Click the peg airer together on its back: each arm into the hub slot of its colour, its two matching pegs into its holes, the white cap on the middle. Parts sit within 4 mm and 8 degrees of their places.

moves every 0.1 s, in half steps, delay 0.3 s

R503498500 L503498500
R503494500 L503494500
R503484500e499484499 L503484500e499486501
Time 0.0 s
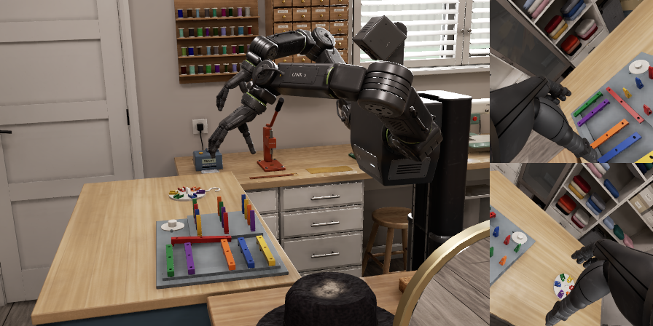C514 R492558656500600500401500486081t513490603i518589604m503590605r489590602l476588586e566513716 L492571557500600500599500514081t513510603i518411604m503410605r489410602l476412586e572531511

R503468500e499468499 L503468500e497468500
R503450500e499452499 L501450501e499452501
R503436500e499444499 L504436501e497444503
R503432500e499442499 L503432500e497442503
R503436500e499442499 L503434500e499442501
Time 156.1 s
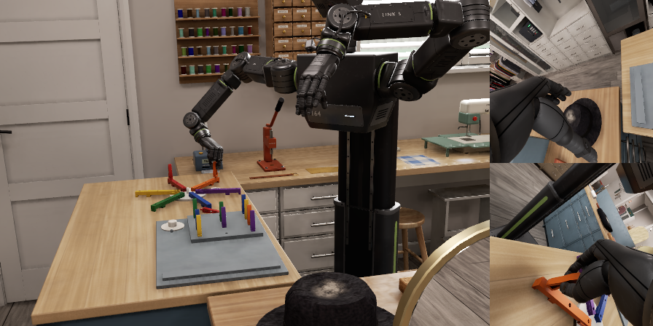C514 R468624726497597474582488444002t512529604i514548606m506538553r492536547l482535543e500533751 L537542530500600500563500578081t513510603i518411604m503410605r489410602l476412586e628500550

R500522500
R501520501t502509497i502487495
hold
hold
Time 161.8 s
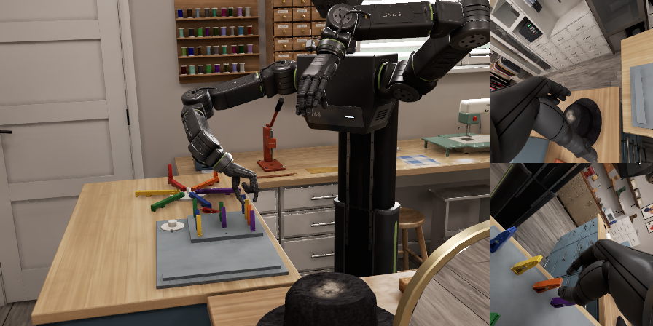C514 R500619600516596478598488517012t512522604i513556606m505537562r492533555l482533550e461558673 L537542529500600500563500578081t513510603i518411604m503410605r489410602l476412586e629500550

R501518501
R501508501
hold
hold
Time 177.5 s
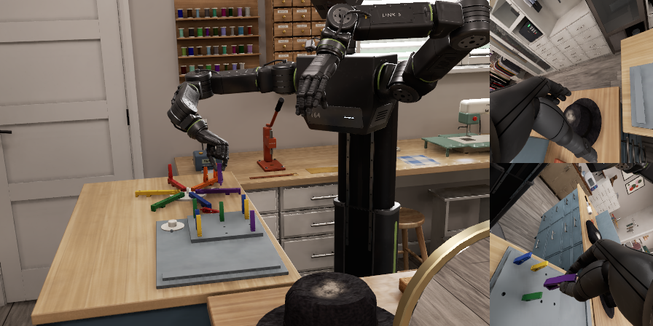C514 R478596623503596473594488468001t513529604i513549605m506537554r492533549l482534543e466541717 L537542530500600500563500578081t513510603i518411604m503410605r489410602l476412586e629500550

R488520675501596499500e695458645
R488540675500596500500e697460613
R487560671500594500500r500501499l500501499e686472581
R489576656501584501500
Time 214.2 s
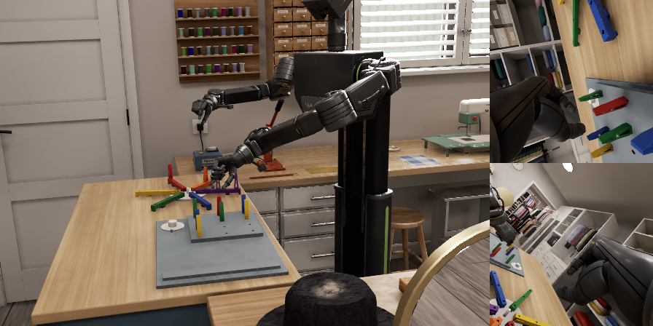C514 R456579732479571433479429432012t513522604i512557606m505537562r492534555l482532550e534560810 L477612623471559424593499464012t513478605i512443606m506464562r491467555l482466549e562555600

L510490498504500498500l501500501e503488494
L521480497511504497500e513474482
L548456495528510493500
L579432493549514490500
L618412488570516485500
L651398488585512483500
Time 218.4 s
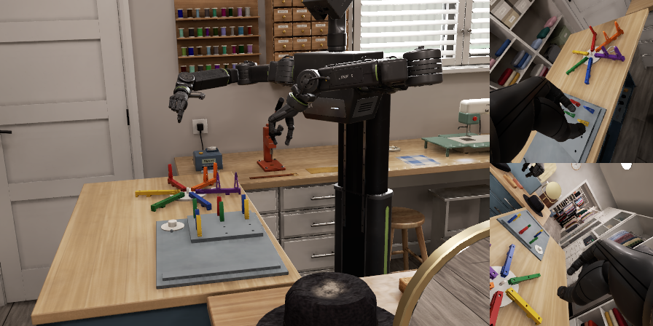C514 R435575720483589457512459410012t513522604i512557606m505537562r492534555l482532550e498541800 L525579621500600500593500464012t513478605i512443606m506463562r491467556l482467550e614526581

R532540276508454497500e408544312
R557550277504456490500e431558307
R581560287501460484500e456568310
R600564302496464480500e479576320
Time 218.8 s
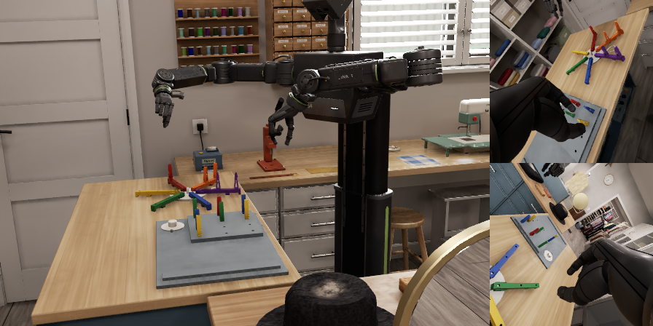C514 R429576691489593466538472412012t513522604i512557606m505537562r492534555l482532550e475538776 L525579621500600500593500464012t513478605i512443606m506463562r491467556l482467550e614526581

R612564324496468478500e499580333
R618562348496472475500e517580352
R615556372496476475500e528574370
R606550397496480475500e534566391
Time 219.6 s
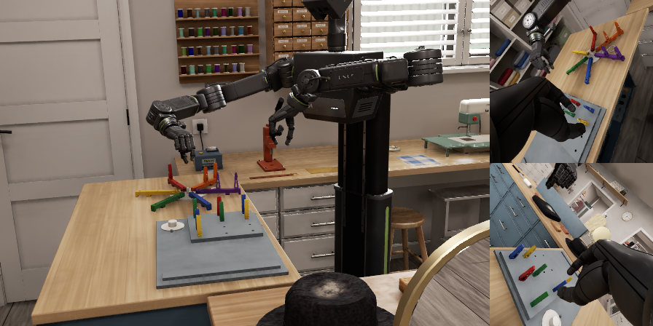C514 R459595631524591467562459433012t513522604i512557606m505537562r492534555l482532550e470562722 L525579620500600500593500464012t513478605i512443606m506463562r491467556l482467550e614526581

hold
hold
hold
hold
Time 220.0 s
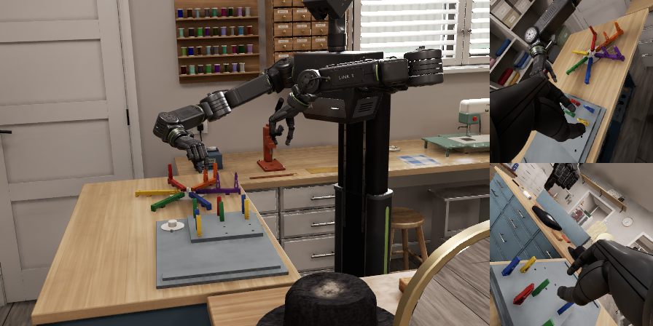C514 R467599625531589468562455435012t513522604i512557606m505537562r492534555l482532550e472565717 L525579620500600500593500464012t513478605i512443606m506463562r491467556l482467550e614526581

hold
hold
R502496504
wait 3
R503502503499498501500
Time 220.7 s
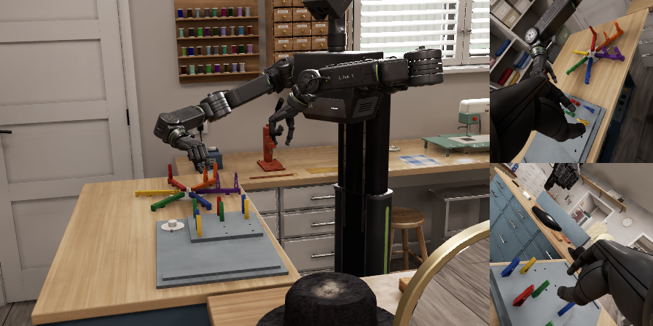C514 R467599625531589468562455435012t513522604i512557606m505537562r492534555l482532550e472565717 L525579620500600500593500464012t513478605i512443606m506463562r491467556l482467550e614526581

R507506501500494506500
R515516498501486514500
R525524493503478524500
R538538488502466537500
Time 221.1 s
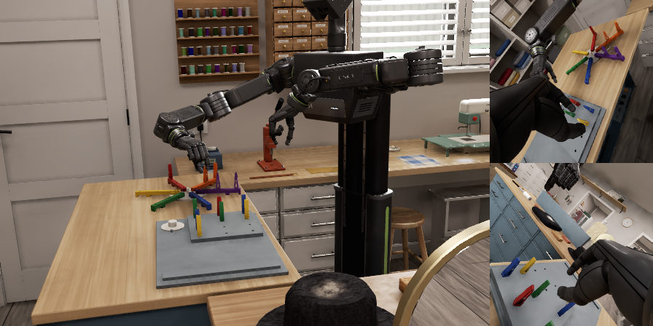C514 R467599625531589468562455436012t513522604i512557606m505537562r492534555l482532550e472565717 L525579621500600500593500464012t513478605i512443606m506463562r491467556l482467550e614526581

R547548486501460547500
R550554486498458550500
R546556488497460545500
R534552493496470534500
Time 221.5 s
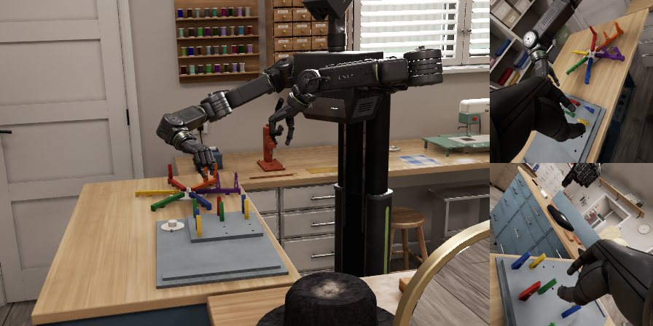C514 R471605623520594473578468446012t513522604i512557606m505537562r492534555l482532550e473564713 L525579621500600500593500464012t513478605i512443606m506463562r491467556l482467550e614526581

R524544497496478523500
R513530501
R507518501
hold
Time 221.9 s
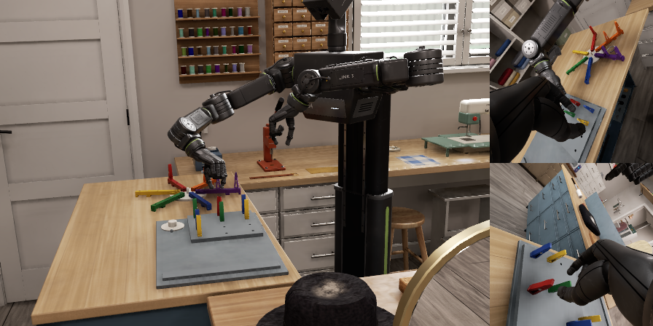C514 R477613621505596474592485463012t513522604i512557606m505537562r492534555l482532550e475566709 L526579620500600500593500464012t513478605i512443606m506463562r491467556l482467550e614526581

hold
hold
hold
R502514504
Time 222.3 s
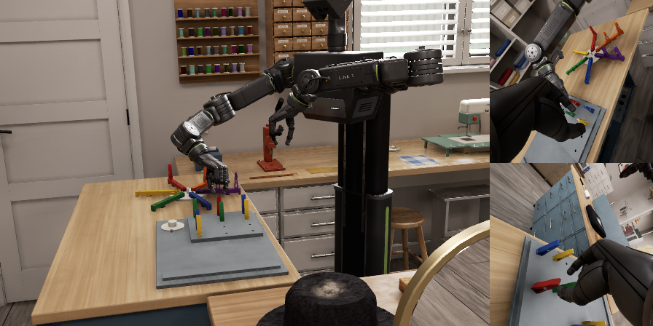C514 R477616621503596473593487465012t513522604i512557606m505537562r492534555l482532550e476567708 L525579620500600500593500464012t513478605i512443606m506463562r491467556l482467550e614526581

R503530503501502501500
R503542503
R501542501
R500534503500502503500
R502526504
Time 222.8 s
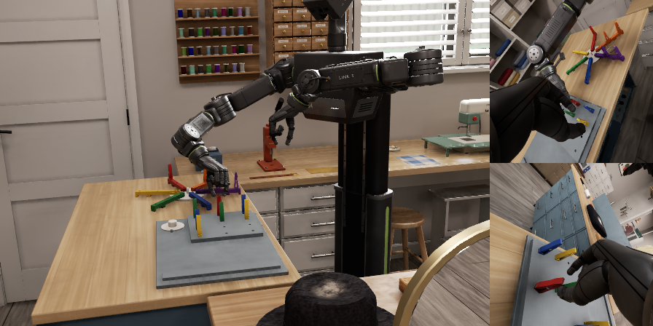C514 R477620621503596473593487464012t513522604i512557606m505537562r492534555l482532550e477568708 L525579621500600500593500464012t513478605i512443606m506463562r491467556l482467550e614526581

R502516504
hold
hold
hold
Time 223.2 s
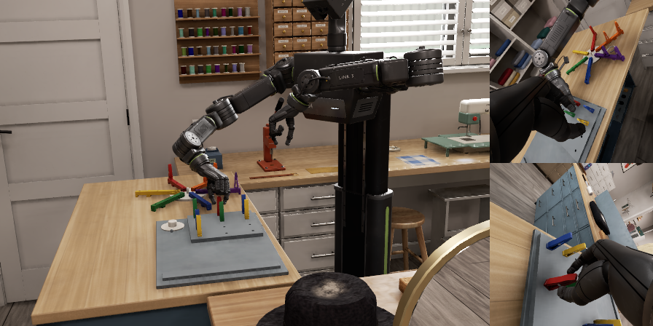C514 R477624621502596474592488464012t513522604i512557606m505537562r492534555l482532550e478570707 L525579620500600500593500464012t513478605i512443606m506463562r491467556l482467550e614526581

R501500501t500503500i501496500
Rt500505500i501494500
R501502501t500505500i501494500
Rt500505500i501494500
Rt500504500i501494500
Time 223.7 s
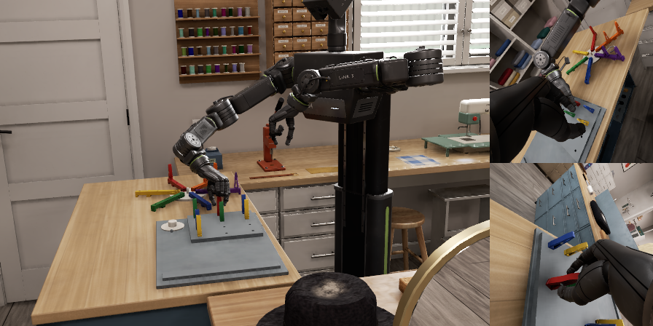C514 R477625621502596474592488464008t513524605i513554606m505537562r492534555l482532550e478570707 L525579620500600500593500464012t513478605i512443606m506463562r491467556l482467550e614526581

Rt500504500i500495500
R502498504t500503499i500495498
R500494503t501508497i501491496m500500499r500500498l501501499
R500486503t501512495i502487494m500500497l501500498
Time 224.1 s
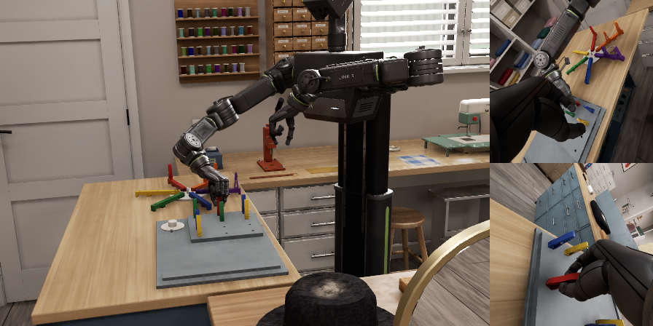C514 R477625621502596474592488464003t513528605i514549607m505537562r492534555l482532550e478571707 L526579621500600500593500464012t513478605i512443606m506463562r491467556l482467550e614526581

R500474503500502500500i502489496r500500497e490484505
R498454511500506500500t501513496i502489496m500500497l500500498
R493438523500514500500m500500497r500500498l500500498
R479444551500532500500r499500498
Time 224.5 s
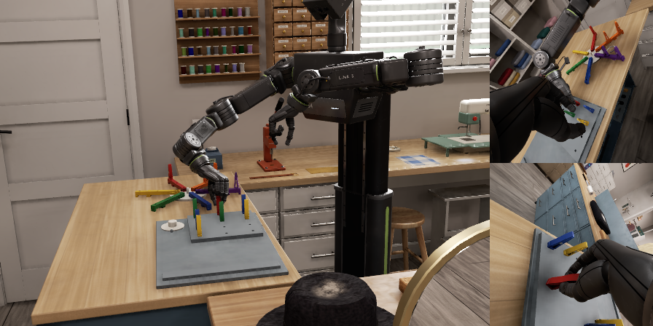C514 R477624621501596474592489463002t513528604i513548605m505537559r492534553l483533548e478570707 L525579620500600500593500464012t513478605i512443606m506463562r491467556l482467550e614526581

R464460576499552499500m500500497r499500498l501501498
R449480608499574499500
R439490631499590499500i502488496m500500498r500500498l500501498e472474684
R434494645499600499500m500500498r500501498l500500498
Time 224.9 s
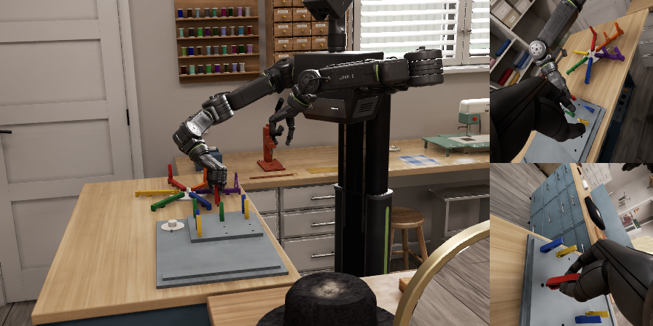C514 R474616627497597474586489451002t513528604i514548605m505537556r492534551l482533546e472567719 L526579620500600500593500464012t513478605i512443606m506463562r491467556l482467550e614526581

R433496650499604499500
R434496648499604499500
R433496647497604497500t502512496m500501499r500501498l500501499
R431496645499604499500
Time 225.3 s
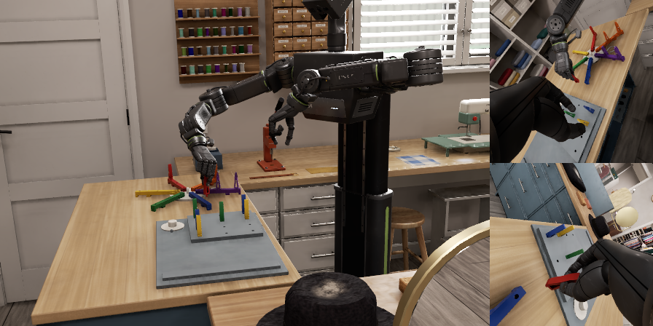C514 R463615648484596479550489414001t512529604i514548606m506537554r492535549l482534544e469562749 L525579621500600500593500464012t513478605i512443606m506463562r491467556l482467550e614526581

R431498645499606499500
R429498646500606500500
R426498646499608501500
R424496644499608501500
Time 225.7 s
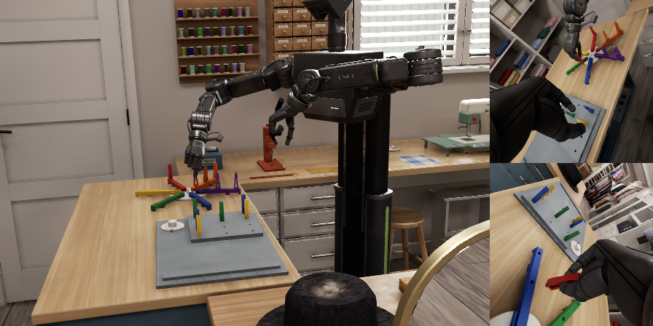C514 R452615672476596490496489401002t513529604i514548606m506538553r492535547l482534543e475556771 L525579621500600500593500464012t513478605i512443606m506463562r491467556l482467550e614526581

R424496641499606501500
R431498631500598503500
R438500617501586501500
R454510587501564501500
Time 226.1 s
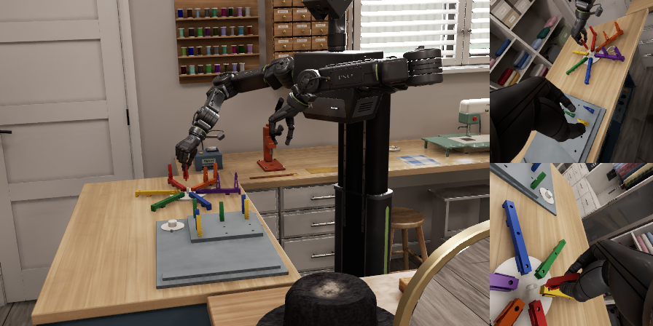C514 R441615696475597504442488420002t513529604i514548606m506538553r492535547l482535543e481550783 L525579621500600500593500464012t513478605i512443606m506463562r491467556l482467550e614526581

R469520558501544501500
R485526532
R495524514
hold
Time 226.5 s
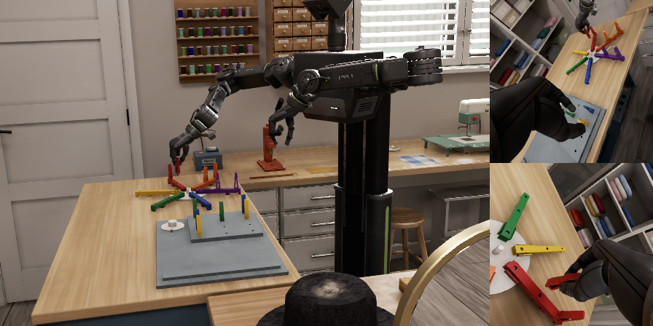C514 R433616712478597514415488448002t513529604i514548606m506538553r492535547l482535543e483548786 L525579621500600500593500464012t513478605i512443606m506463562r491467556l482467550e614526581

hold
R503502500
hold
hold
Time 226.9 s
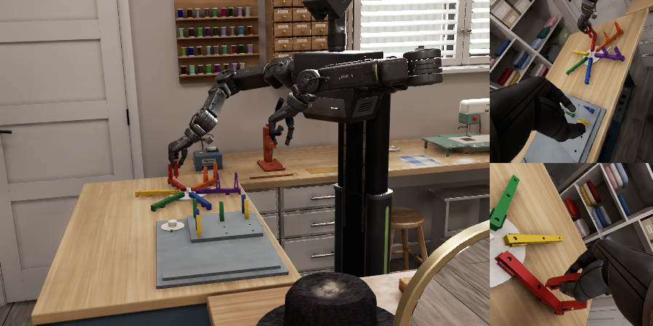C514 R432619714478596515413488452002t513529604i514548606m506538553r492535547l482535543e483549785 L525579621500600500593500464012t513478605i512443606m506463562r491467556l482467550e614526581

hold
R501498501
R501498501500502500500
R503498500500508500500
R501502499500514500500
R501520499
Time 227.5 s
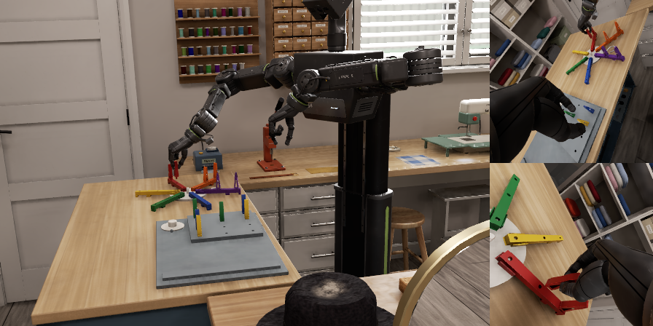C514 R432619714478596515413488452002t513529604i514548606m506538553r492535547l482535543e483549785 L525579621500600500593500464012t513478605i512443606m506463562r491467556l482467550e614526581

R501538499
R503536500
R503518500
hold
